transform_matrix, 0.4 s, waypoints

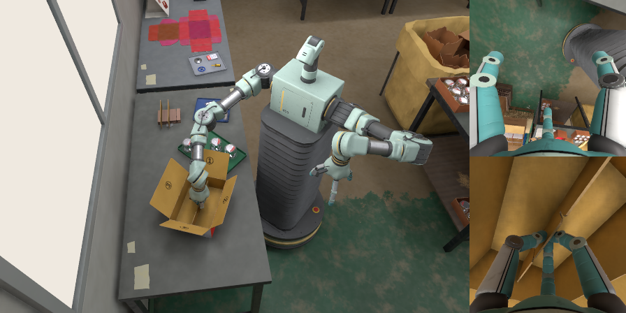R 618 -155 873, 1 -4 -100, -43 90 -4, 0, tips 0 -9 146, 5 4 146, -6 4 146. L 384 344 1240, 0 0 -100, 0 -100 0, 142, tips 0 82 147, 71 -41 147, -71 -41 147. Base. Camera 1182 535 2345, -48 -40 -78, -63 77 -1
right matrix: -0.904 -0.427 0.011 0.618 -0.427 0.903 -0.040 -0.155 0.007 -0.041 -0.999 0.873; gripper: 0.000; thumb: 0.000 -0.009 0.146; index: 0.005 0.004 0.146; middle: -0.006 0.004 0.146
left matrix: 1.000 0.000 0.000 0.384 0.000 -1.000 0.000 0.344 0.000 0.000 -1.000 1.240; gripper: 0.142; thumb: 0.000 0.082 0.147; index: 0.071 -0.041 0.147; middle: -0.071 -0.041 0.147
base: 0.000 0.000 0.000

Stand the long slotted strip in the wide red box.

right matrix: -0.903 -0.429 0.012 0.618 -0.429 0.903 -0.040 -0.155 0.006 -0.042 -0.999 0.871; thumb: 0.000 -0.001 0.142; index: -0.004 -0.002 0.140; middle: 0.004 -0.002 0.140
left matrix: 1.000 0.000 -0.001 0.383 0.000 -1.000 0.000 0.344 -0.001 0.000 -1.000 1.240
